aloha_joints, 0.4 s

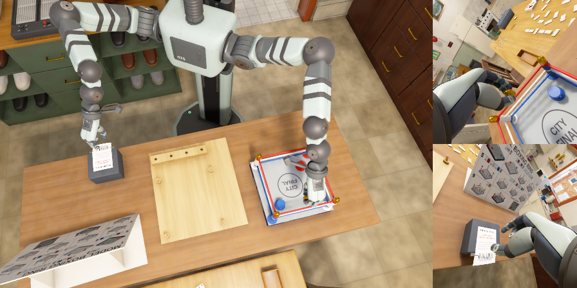R joints 130 33 58 102 60 4 -22, 562 -166 193, 0 1 -100, 100 0 0, 19, tips 13 17 105, 13 61 105, 5 36 62, -8 34 55. L joints 167 51 -13 87 33 -12 -40, 477 586 190, 0 1 -100, -86 -51 -1, 11, tips 13 -28 104, 20 -52 105, 5 -52 105, -9 -36 47. Torso joints 756. Base. Camera 790 398 1137, -37 -16 -92, -38 93 -1
[2.921, 0.897, -0.225, 1.522, 0.584, -0.209, -0.690, 0.13, 0.013, -0.028, 0.104, 0.020, -0.052, 0.105, 0.005, -0.052, 0.105, -0.009, -0.036, 0.047, 2.267, 0.580, 1.019, 1.787, 1.041, 0.066, -0.388, 0.23, 0.013, 0.017, 0.105, 0.013, 0.061, 0.105, 0.005, 0.036, 0.062, -0.008, 0.034, 0.055, 0.756, 0.000, 0.000, 0.000]

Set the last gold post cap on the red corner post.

[2.969, 0.664, -0.667, 1.668, 0.135, -0.268, -0.519, 0.00, 0.013, -0.037, 0.101, 0.019, -0.047, 0.104, 0.005, -0.048, 0.103, -0.009, -0.036, 0.047, 2.265, 0.578, 1.018, 1.786, 1.040, 0.068, -0.386, 0.23, 0.013, 0.017, 0.105, 0.013, 0.061, 0.105, 0.005, 0.037, 0.062, -0.008, 0.034, 0.055, 0.757, 0.000, 0.000, 0.000]
